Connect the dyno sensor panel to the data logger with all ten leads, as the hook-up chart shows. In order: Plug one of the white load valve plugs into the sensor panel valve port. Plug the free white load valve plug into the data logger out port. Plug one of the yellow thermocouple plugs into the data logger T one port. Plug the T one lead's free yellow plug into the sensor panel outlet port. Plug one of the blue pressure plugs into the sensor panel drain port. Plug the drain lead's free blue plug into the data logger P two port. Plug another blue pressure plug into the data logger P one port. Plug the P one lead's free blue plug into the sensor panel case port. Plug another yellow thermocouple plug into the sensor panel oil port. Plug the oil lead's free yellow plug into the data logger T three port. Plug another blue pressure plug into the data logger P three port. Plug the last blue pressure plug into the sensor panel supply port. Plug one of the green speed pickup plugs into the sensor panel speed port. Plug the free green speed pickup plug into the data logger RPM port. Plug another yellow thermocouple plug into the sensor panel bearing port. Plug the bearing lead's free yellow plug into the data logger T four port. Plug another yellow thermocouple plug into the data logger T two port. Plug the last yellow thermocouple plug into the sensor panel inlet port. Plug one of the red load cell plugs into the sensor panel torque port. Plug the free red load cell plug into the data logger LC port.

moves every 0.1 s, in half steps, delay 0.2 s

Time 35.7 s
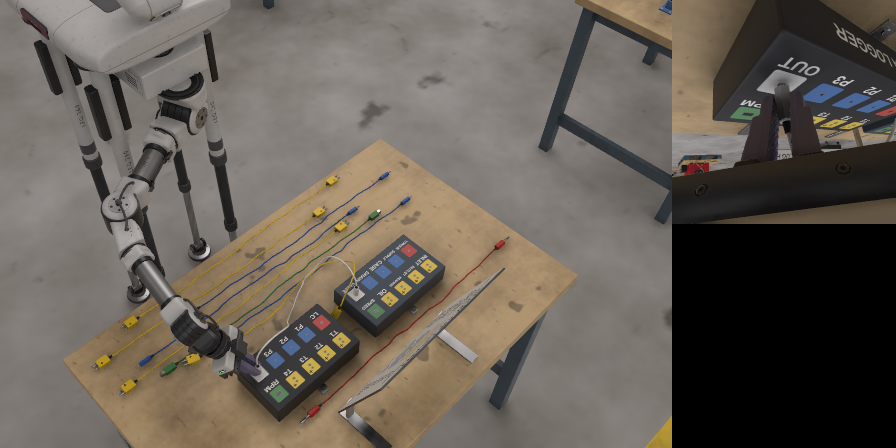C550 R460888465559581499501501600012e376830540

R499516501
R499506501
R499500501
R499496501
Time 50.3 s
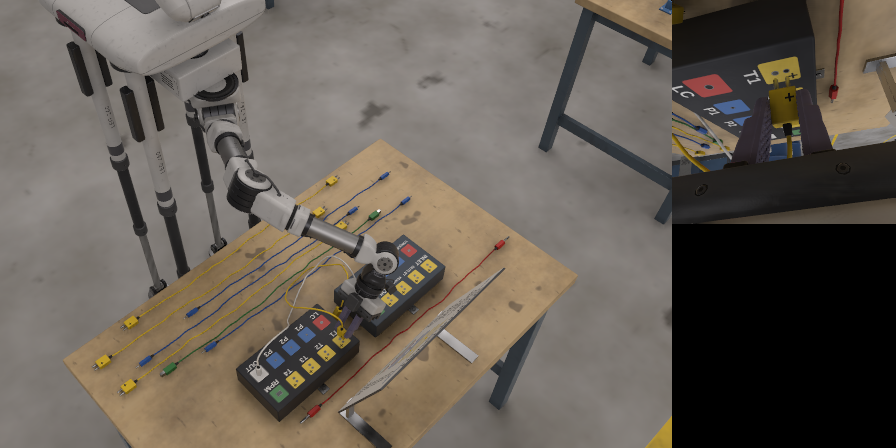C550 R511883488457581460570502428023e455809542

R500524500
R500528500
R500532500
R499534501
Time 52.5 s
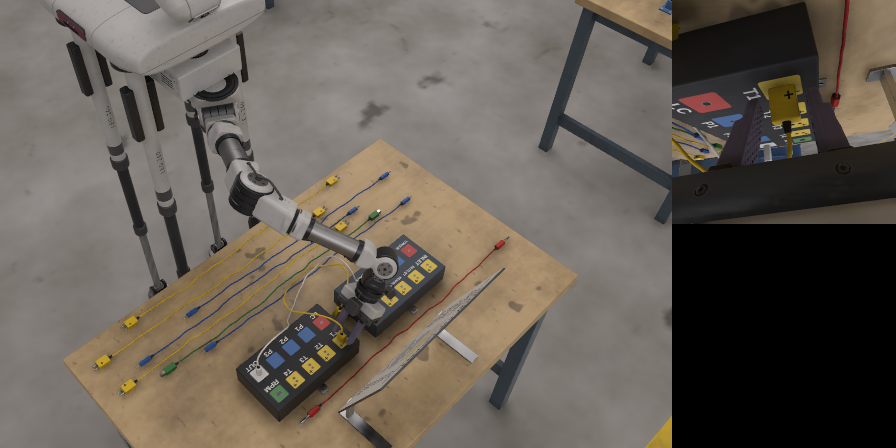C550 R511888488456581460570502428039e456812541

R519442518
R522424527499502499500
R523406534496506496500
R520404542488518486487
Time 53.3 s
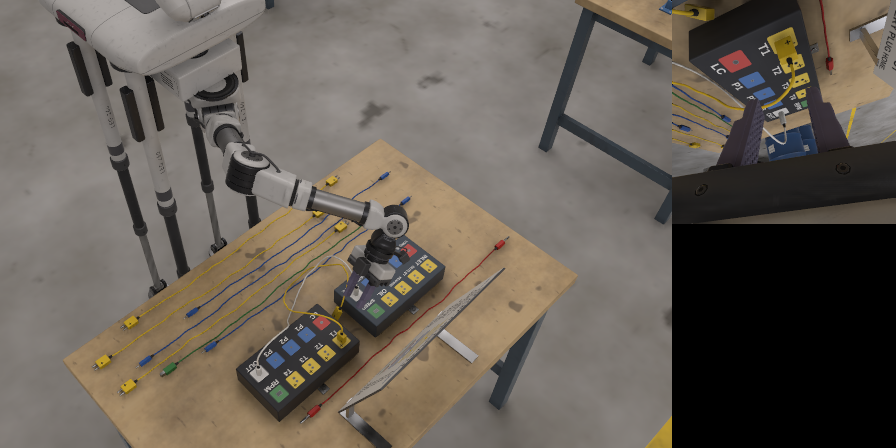C550 R518861499460581458557486419039e455797544

R499464552473550459500
R499472552473550459500e470476502
R498478554474552458500e470484499
R497484555475552456500e470506491
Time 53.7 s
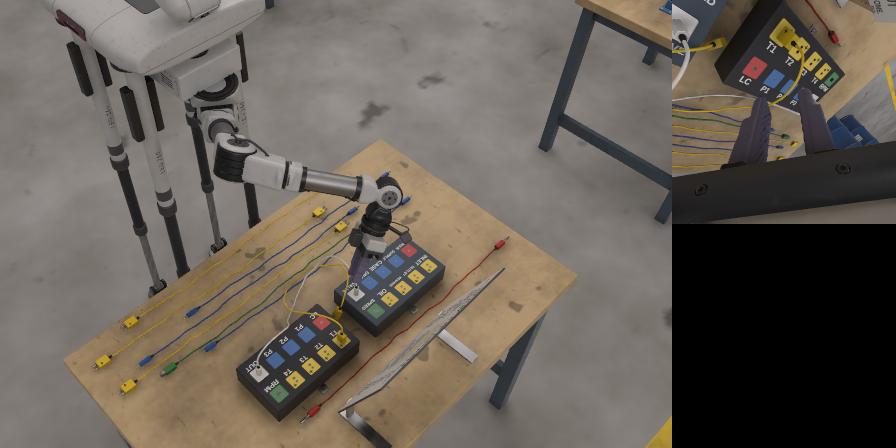C550 R518852510468582453520457412026e449788546

R497488555477552455500e472512489
R497496555480552455500
R496500552480552455500
R497508555481550454500
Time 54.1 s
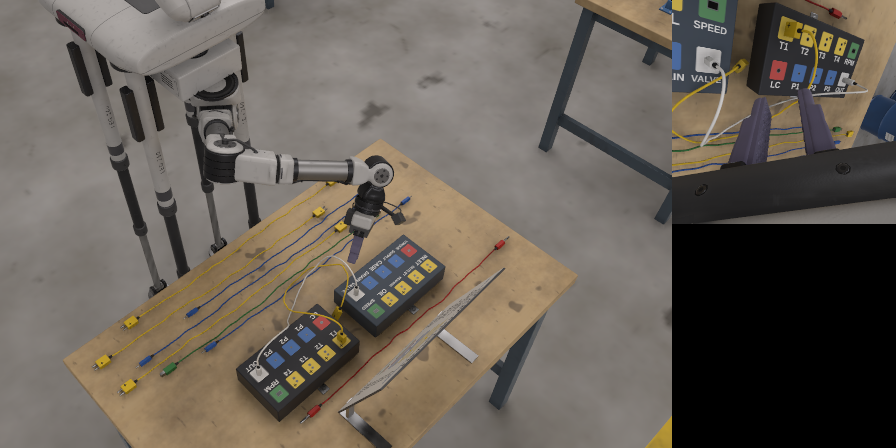C550 R517849521476582448474443422026e443788544

R495514554482550452500
R495522554485550452500
R496528552487552451500
R496536550488552452500
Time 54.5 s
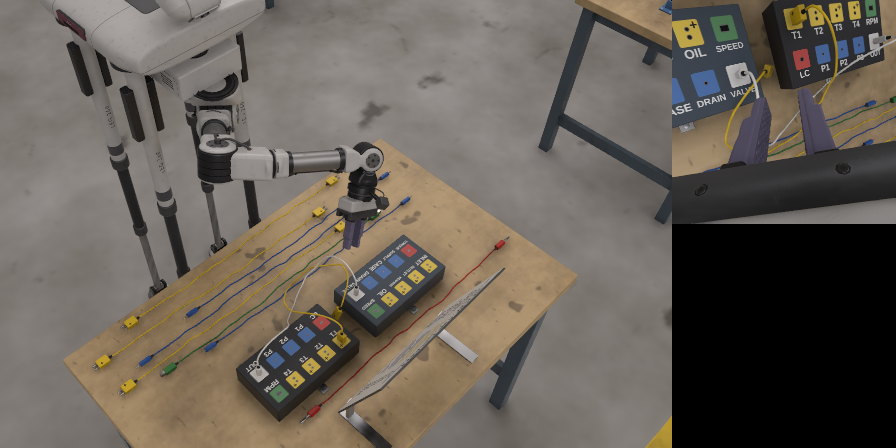C550 R517850530484582444437448442026e439787544

R495546545489550451500
R495556540491548452500
R496568533492546453500
R499572524494538460500e511538489
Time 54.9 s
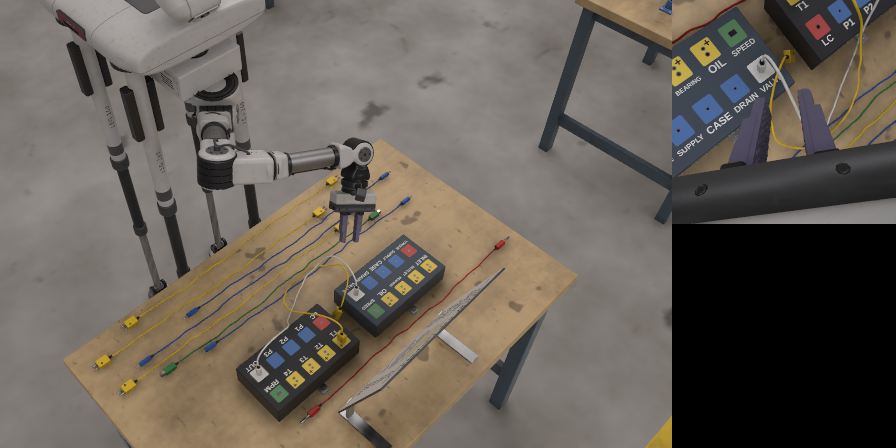C550 R516857540492581441408471473026e438791542

R499576513495526473500
R497564503498514484500
R499550496
R500530494
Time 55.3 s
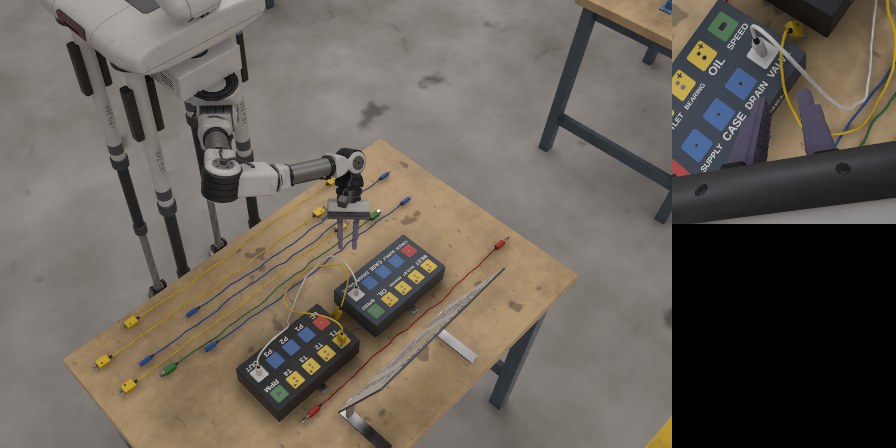C550 R515871545498579439400497499026e440799540

R500514497500500500500
hold
hold
hold
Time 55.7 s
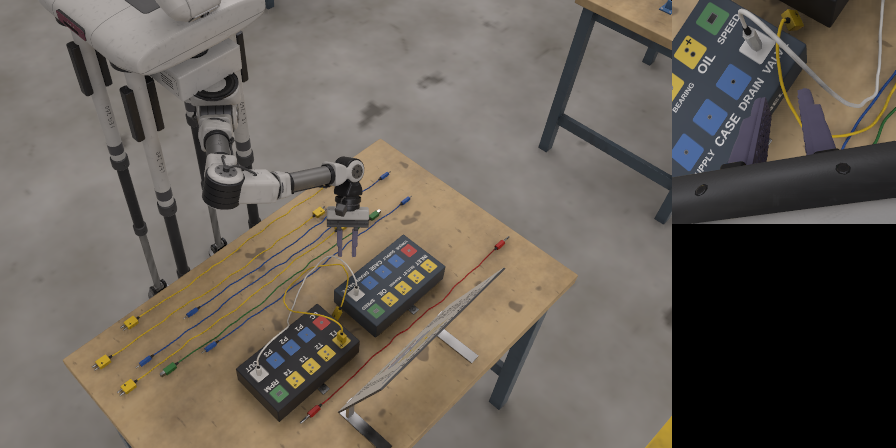C550 R515878545499579439400500502026e441803539

R501512501500498500494
R500524503
R499540501500494500500
R499548499500492500500
R499552496
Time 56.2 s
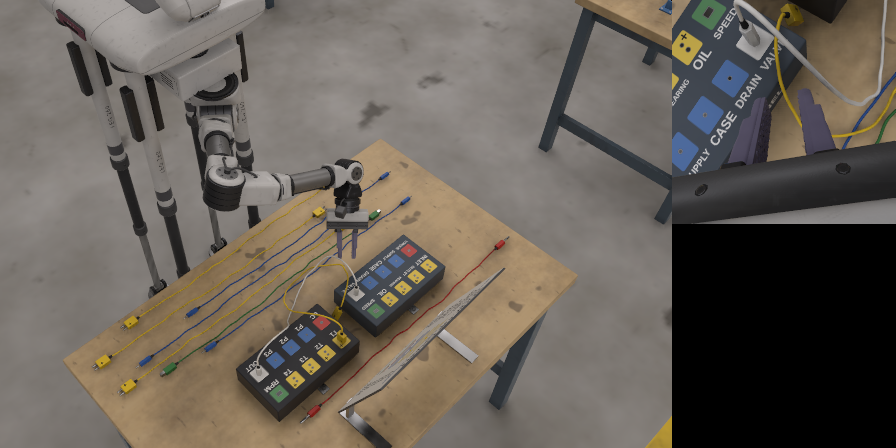C550 R515882545499579439400500501024e441804539

R498550493500496500500
R501542490
R501534490
R500524492
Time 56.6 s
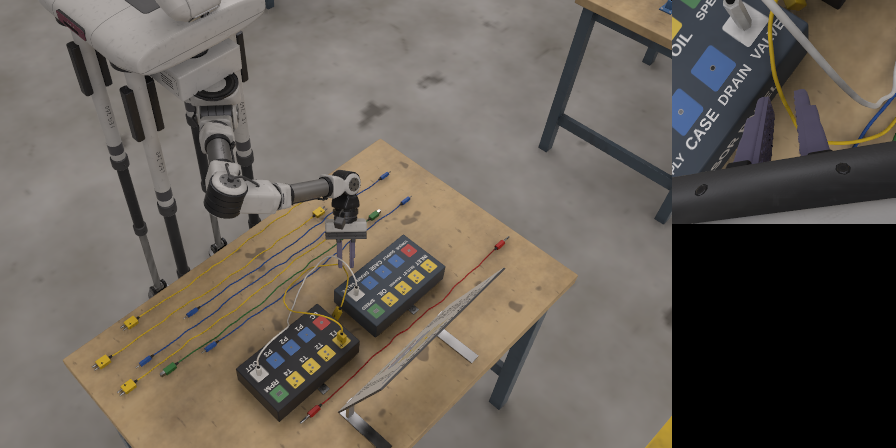C550 R515892544502579439400500497020e442809538

R500516494
hold
hold
R500500500
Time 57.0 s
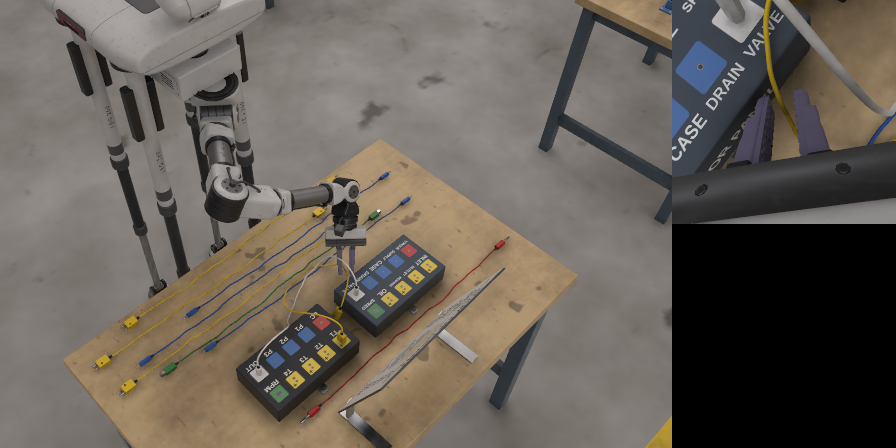C550 R515896542502579439400500497020e442812538

R500500500500500500480
hold
hold
hold
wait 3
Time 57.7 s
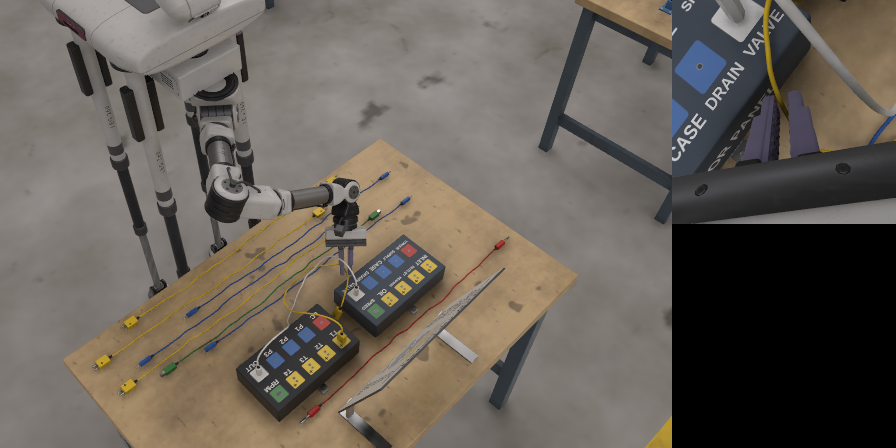C550 R515896542502579439400500497003e442813538

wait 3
R500492506
R499482513500502500500
R499472524500506500500
R500470534503508500500
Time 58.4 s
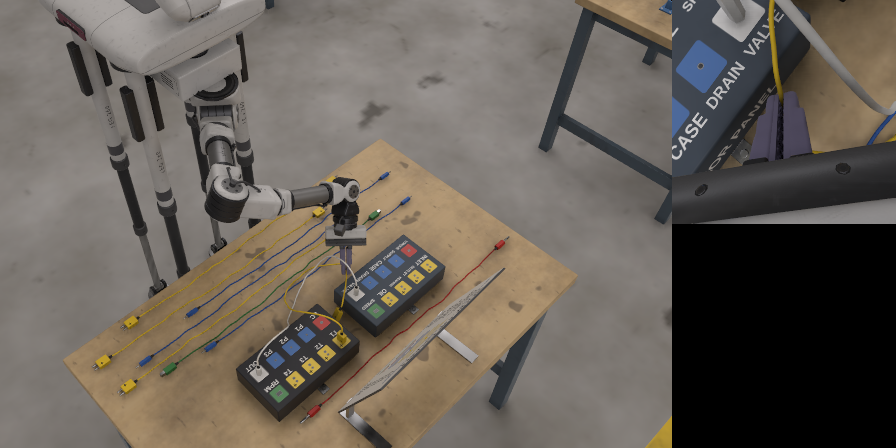C550 R515895543502579439400500497002e442813538

R502468544503508500500
R504470551503508500500
R505474558503508500500
R506480559504510501500
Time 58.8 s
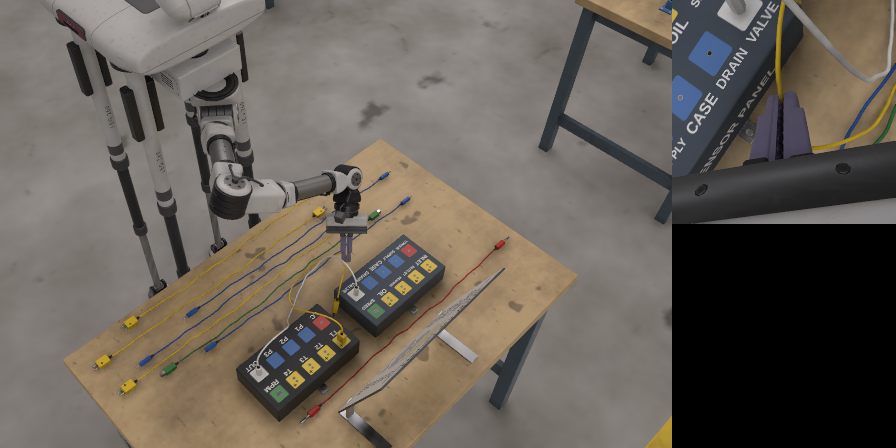C550 R515890549500580440400500501002e445811538

R508488561504510501500e551492516
R511496561503510500500e558474523
R514504561503508500500e561480526
R516510561503508500500
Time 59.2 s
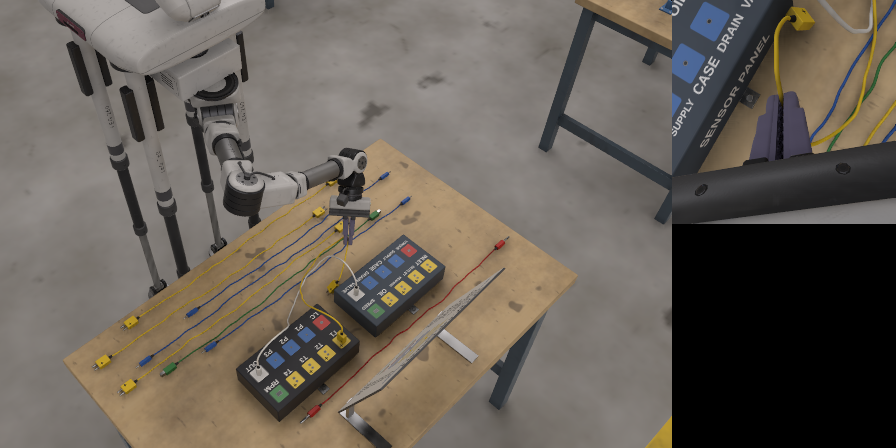C550 R517886562495581442400500508002e452810540

R519516558504510501500
R521524556503510500500e560512525
R523530553503508500500e561498532
R525532549504508499500e556502532
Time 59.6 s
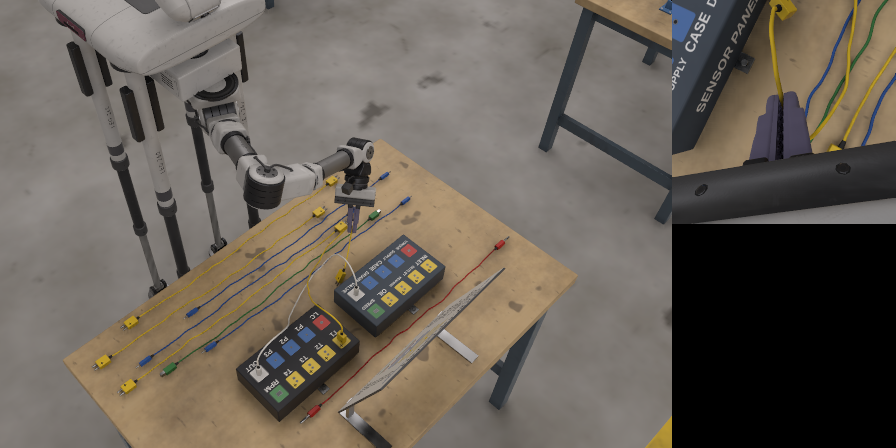C550 R520888574491582444401500515002e464809545

R526536545504510499500e547522526
R527538541504510499500e544536523
R529538536503508500500
R527538532503508500500
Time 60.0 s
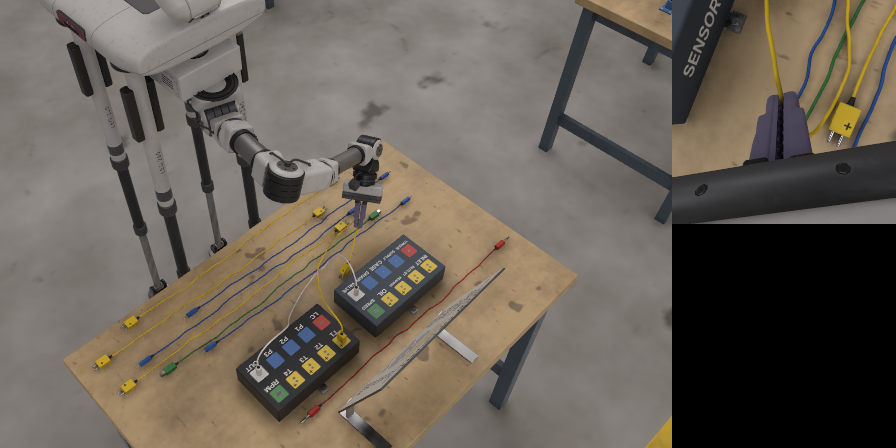C550 R525895584489583446402500521002e476811551

R524536527503506500500
R523528519501506499500
R517520514501504499500
R511512508501502499500
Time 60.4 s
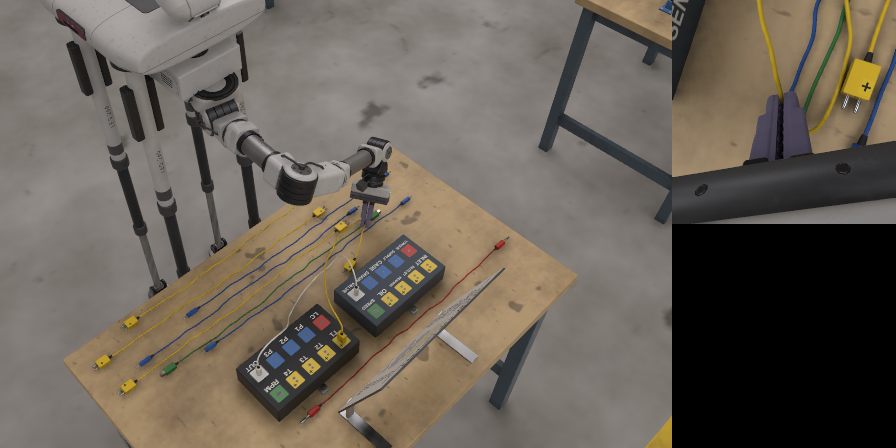C550 R530902590486584448403499526002e483818556

R506506506
hold
hold
hold
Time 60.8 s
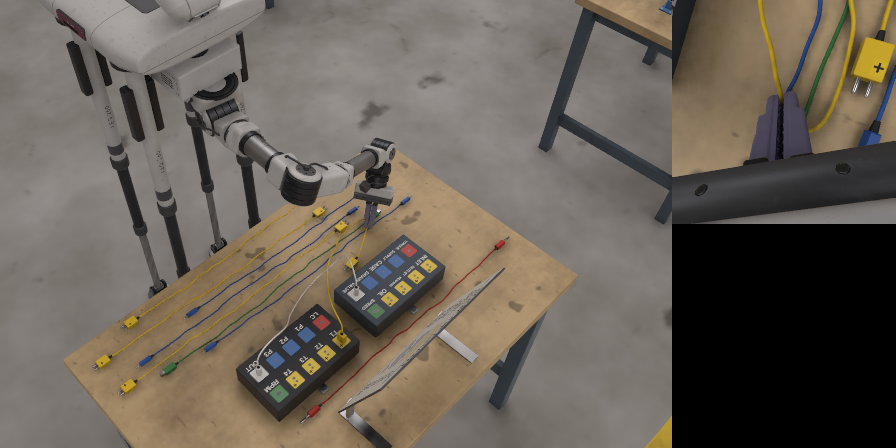C550 R532904591485585449404500527002e486821558

R499496504
R497490509
R497484517497498500500
R496480521497496500500
R495478526496494501500
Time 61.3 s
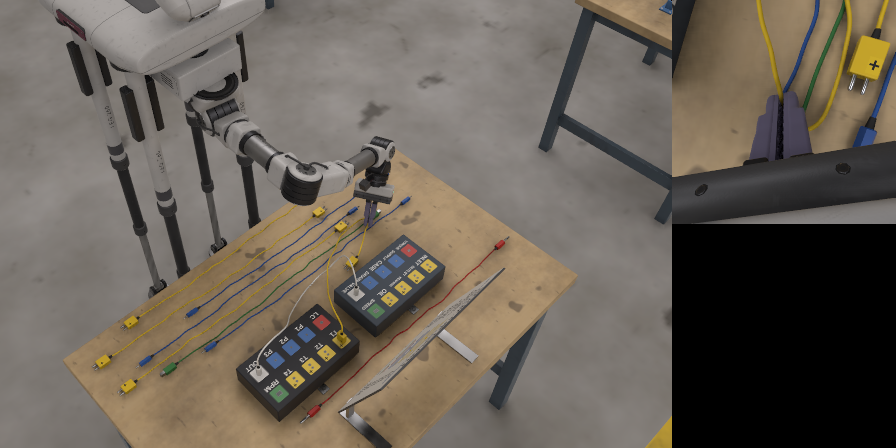C550 R532903592486585449404500527002e486821558

R493478524496494501500
R495482520
R497486514499498501540e510478513
R499492507500500500540
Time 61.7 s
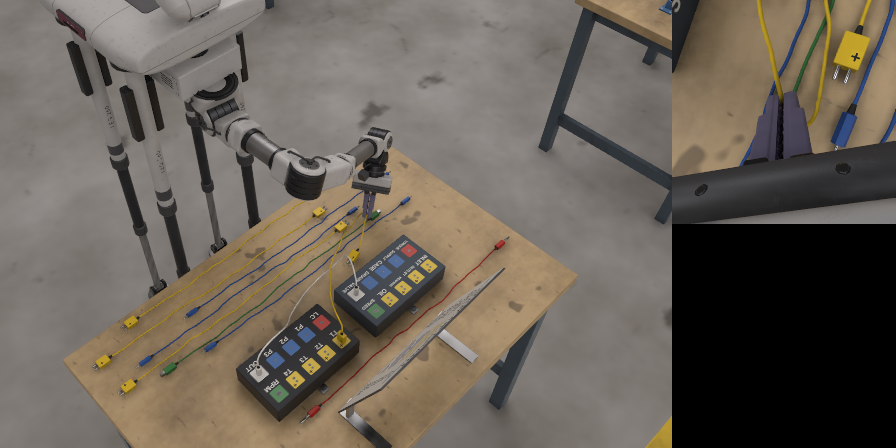C550 R531899597487583446403500523002e489818560

R500496503500500500540
R500500500500500500540
R500502500500500500537
hold
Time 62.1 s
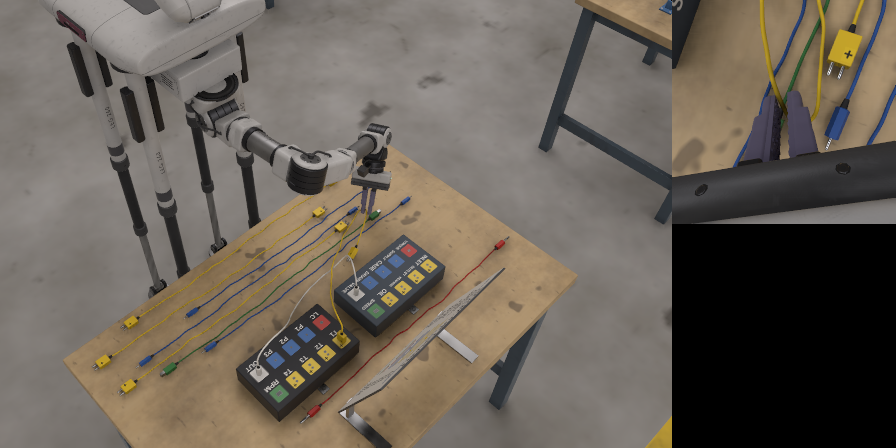C550 R531897599487583446403500523016e490815562

R500500500
hold
hold
hold
hold
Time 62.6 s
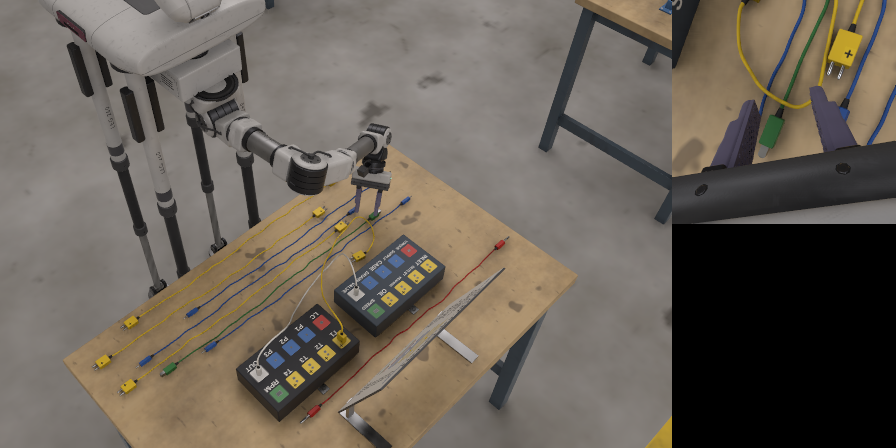C550 R531898599487583446403500523045e490816562

R500492497e501482504
R498482493497500500500e500470503
R496472485496498501500e497452506
R491470472494498503500e487456496
R487474451490498502500e479460490
R482482435487498502500e471472481
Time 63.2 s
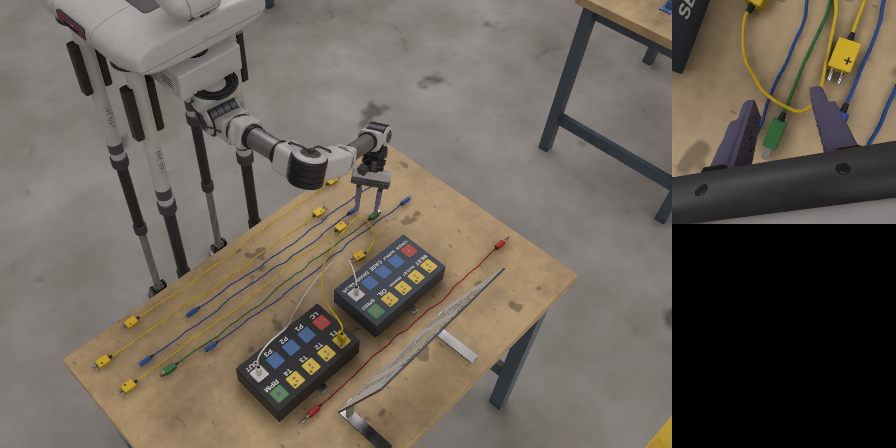C550 R531894597487582444403500523045e490810562

R479496424486498503500
R481506422485498504500
R482516430487498504500
R488520444490498502500
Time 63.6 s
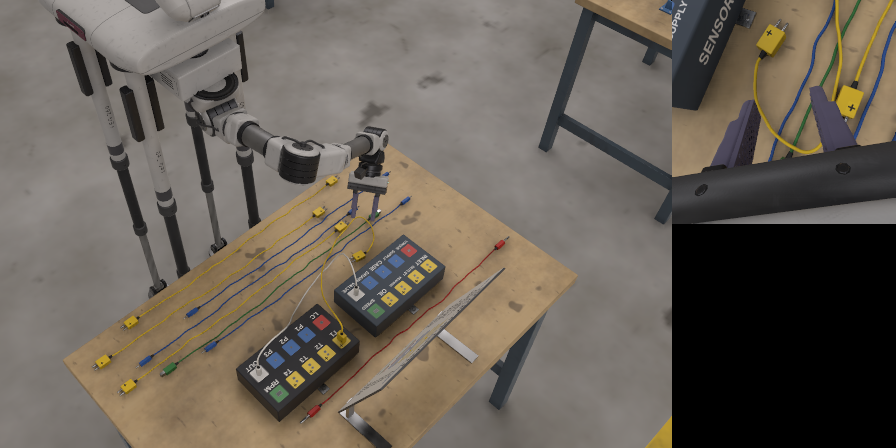C550 R528891587487578439402501521045e484804559

R491518461494498500500
R494514475496498501500
R497508489
hold
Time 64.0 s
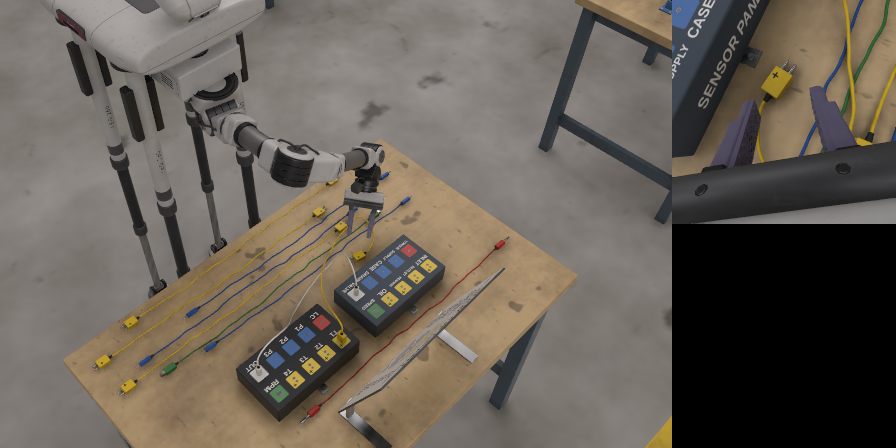C550 R524894573487573433402500520045e481804556

hold
R500500500
hold
R503502497500504500500
R506506494501512499500
R510512493501520499500
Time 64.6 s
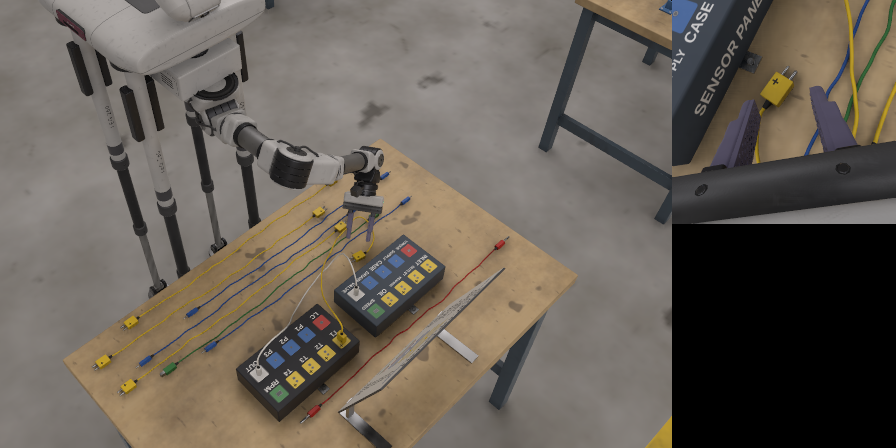C550 R524895572486572432402500519045e480804556

R510514490501526499500
R508516489500528500500
R505516489500530500500
R501518487500532500500
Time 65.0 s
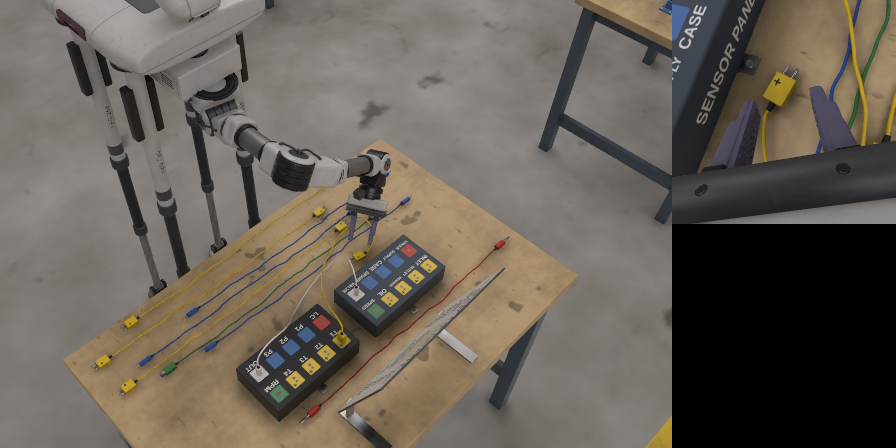C550 R526897570479572434405500531045e482807556

R498520484500532500500
R497522483499524501500
R496522482
R496520485
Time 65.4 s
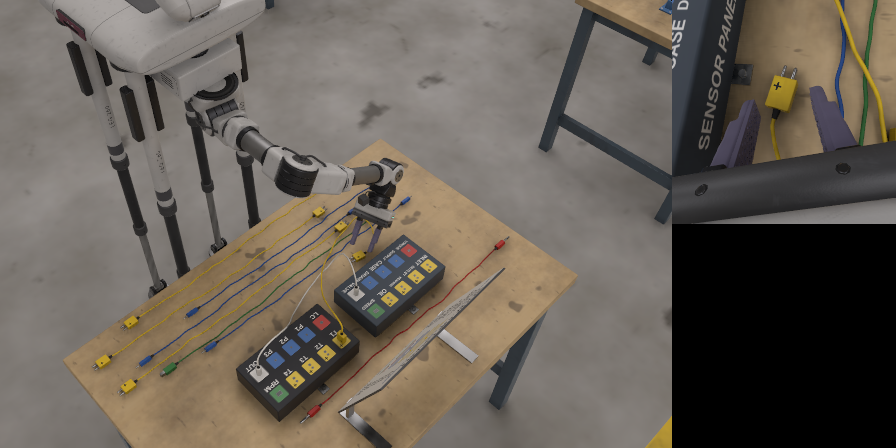C550 R526901568465572440414500551045e483813556

R496514487
R497510492
R496508493
hold
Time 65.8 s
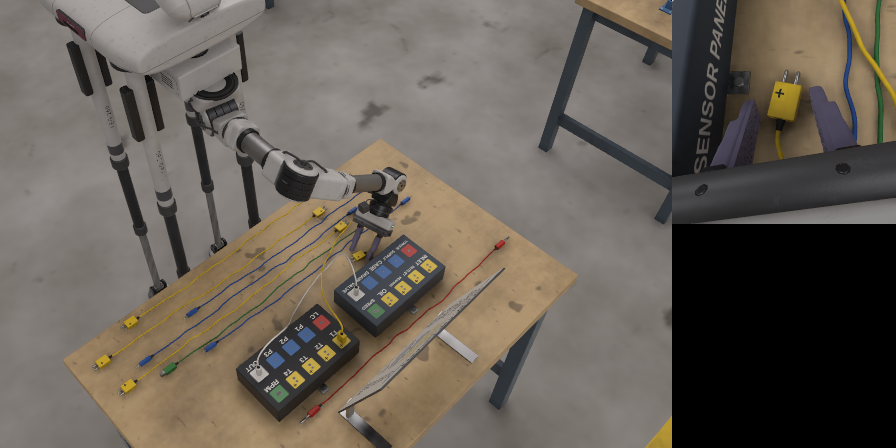C550 R525904565462572442416500555045e483815556

R499504496500500500460
R499504496500500500460
R499504496500500500460
R499504496500500500461
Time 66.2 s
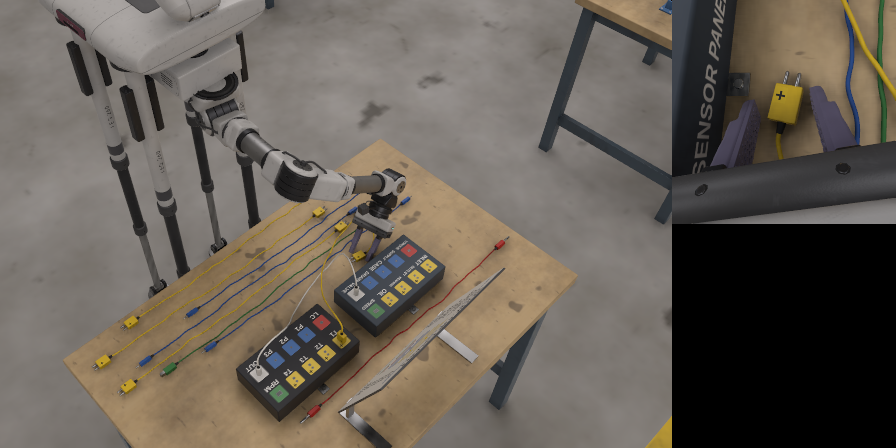C550 R525905564462572442416500555045e483816556

hold
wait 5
R504484507
R511460511501500499500
R523434514507500490500
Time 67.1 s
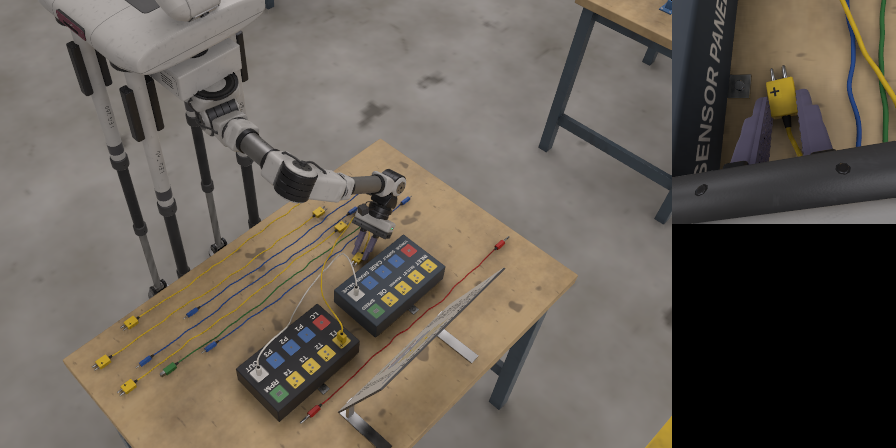C550 R525905564462572442417500555023e483816555

R530424507517502480500
R538422495531502468500
R544426484542504460500
R548434474547504454500
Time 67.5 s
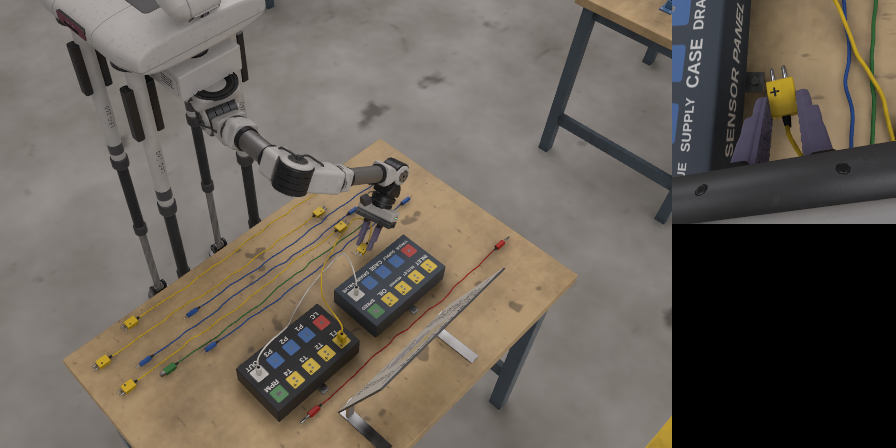C550 R529894566467577446417503555023e480809554

R549444470549506453500
R549452464550506451500
R550456460552506453500
R552460455553506454500
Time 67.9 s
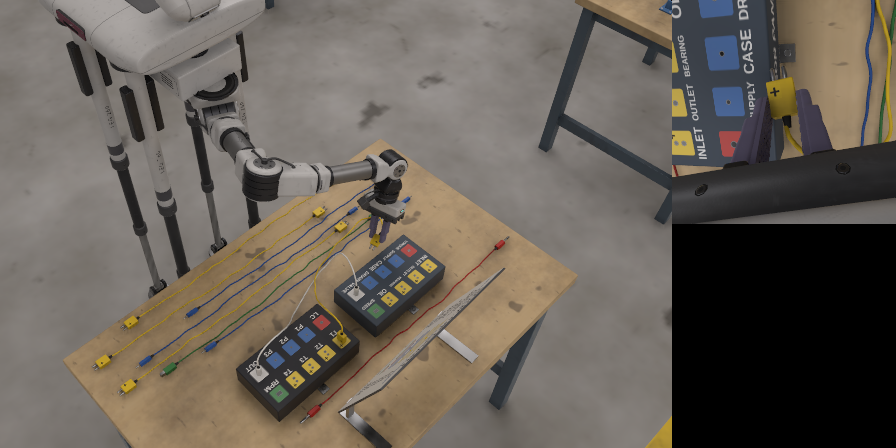C550 R538881562491596473420509560023e461804545

R553464454555506455500
R553470448556506457500
R554474441555504458500
R556484437552504461500
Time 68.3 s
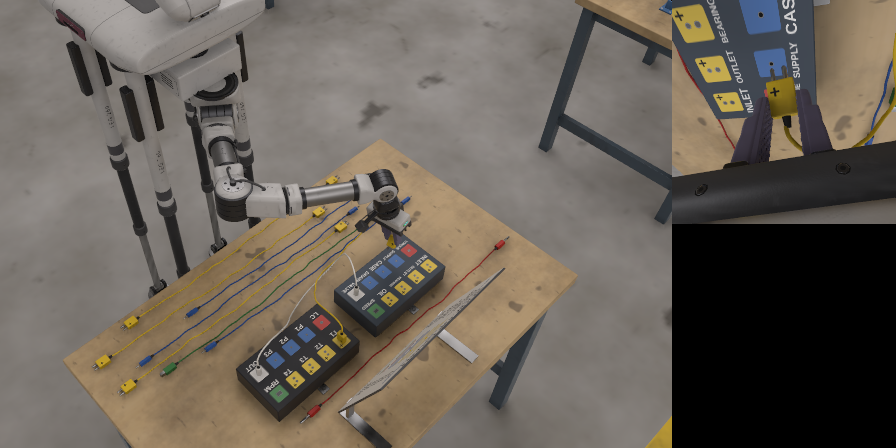C550 R547874555518598505425511566023e445815538

R554500438546504467500
R542528451536502477500
R526548467524502484500
R514550486511502491500
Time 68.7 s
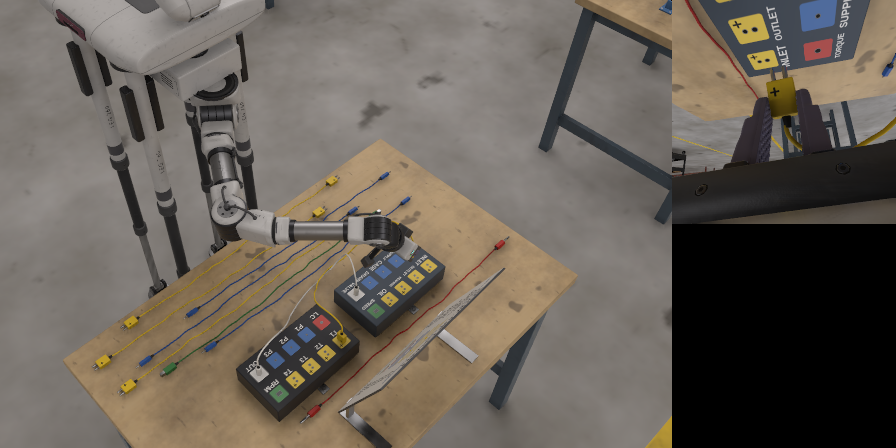C550 R559870542546579541430504571023e444832538

R506538494
R500520500500500500500
R500510500
R500502500
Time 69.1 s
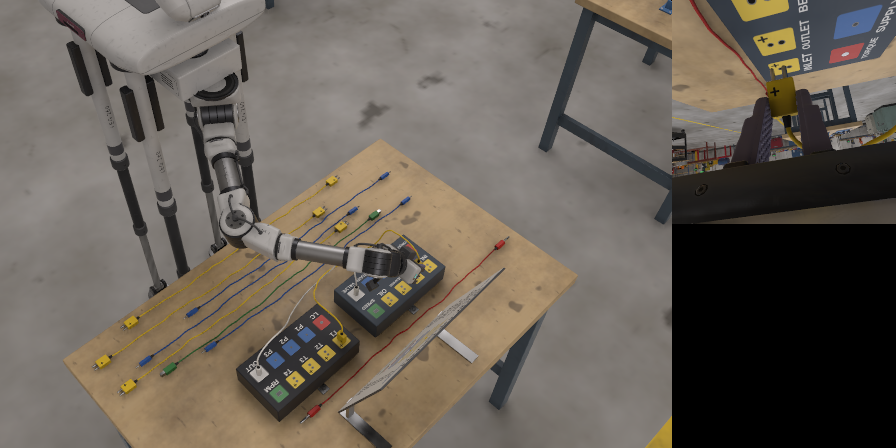C550 R563878537552570549431501572023e447841540

hold
hold
R501506504501500501500
R503514506
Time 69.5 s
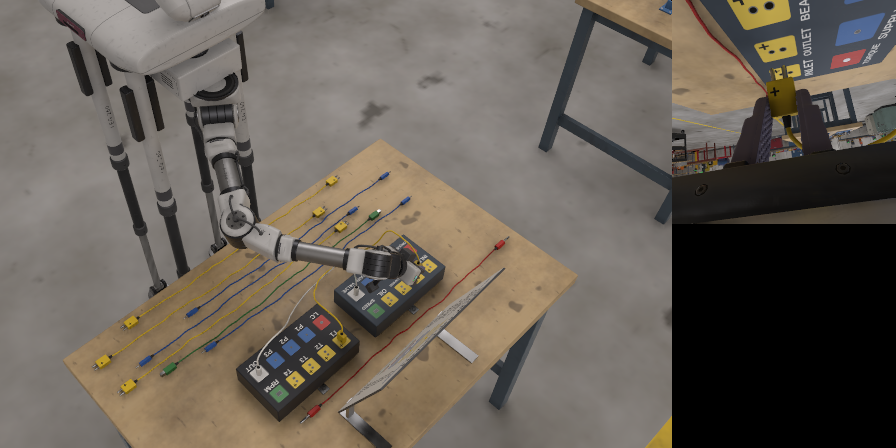C550 R563880537551570549431501572023e448842540

R503520506503498500500
R501522501
R500522500
R499524499
